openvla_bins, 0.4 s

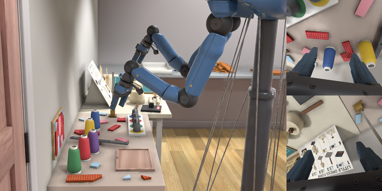R -45 -207 2261, -46 80 38, -39 20 -90, 94. L -134 53 1873, -34 85 40, -50 19 -84, 72. Base. Camera 646, 2 -97 -23

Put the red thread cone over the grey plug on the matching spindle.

128 128 128 128 128 128 255 105 144 55 124 129 121 196 128 128 128
